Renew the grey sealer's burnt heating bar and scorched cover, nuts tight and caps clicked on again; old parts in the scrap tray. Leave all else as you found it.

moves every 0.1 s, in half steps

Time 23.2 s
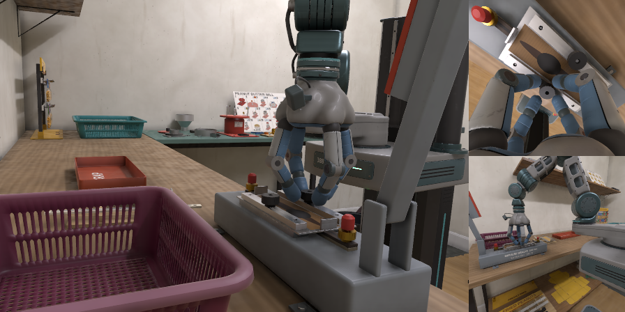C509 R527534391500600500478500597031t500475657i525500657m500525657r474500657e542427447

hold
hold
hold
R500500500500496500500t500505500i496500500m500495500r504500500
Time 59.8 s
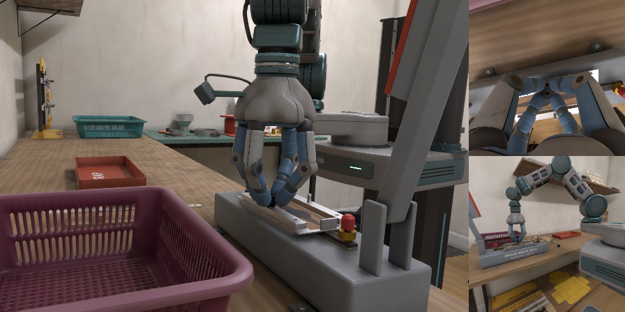C509 R512534384500600500556500583017t500483657i519500657m500520657r482500657e528438447

hold
hold
R502498502500506500500t500510496i488499494m499487494r514499493
R502498502500512500500t500503499i496500498m500495498r505500498
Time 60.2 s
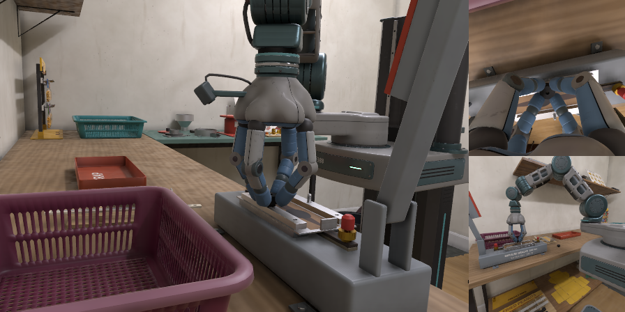C509 R512534384500600500557500582018t500483658i519500657m500520657r482500658e528438447

R502498502500522500500t500499500i501500500m500501500r499500500
R502498502500538500500t500497500i503500500m500503500r497500500
R502500502500566500500t500495500i505500500m500505500r495500500
R500500502500592500500t500493499i507500500m500507500r494500500
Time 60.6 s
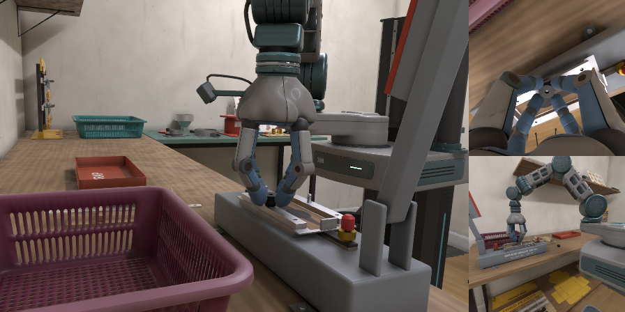C509 R512534384500600500578500563024t500479658i522500657m500523657r479500658e529437447

R500500500500604500500t500494499i504500500m500503500
R500500498500606500500t500497499i501500500
R500500500500604498500
R500500500500604498500t500501500e498502500
